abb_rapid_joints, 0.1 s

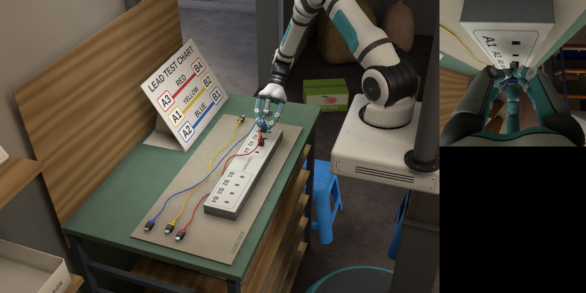R joints 40 52 98 -141 -66 -13, 485 -168 106, 5 71 -70, -60 58 55, 18, tips 0 -14 146, 14 -5 147, 11 12 151, 13 -17 93, -15 -6 150. Torso joints 810. Base. Camera -49 1282 1122, 36 -73 -58, -91 -40 -8
MoveAbsJ [40.0,51.9,98.2,-141.2,-66.4,-13.3], vmax, fine, tool0;
g_MoveTo 18.4;
Set_thumb [0.0,-14.1,146.5];
Set_index [13.7,-5.0,147.2];
Set_middle [11.0,12.4,150.6];
Set_ring [12.6,-16.8,93.1];
Set_little [-14.7,-6.2,150.3];
Set_torso [810.0];
Set_base [0.0,0.0,0.0];

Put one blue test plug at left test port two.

MoveAbsJ [39.9,54.6,95.2,-143.1,-69.0,-11.9], vmax, fine, tool0;
g_MoveTo 3.5;
Set_thumb [0.0,-14.0,147.0];
Set_index [13.9,-5.2,147.6];
Set_middle [4.1,6.3,146.8];
Set_ring [12.4,-17.1,93.7];
Set_little [-6.8,-1.7,146.4];
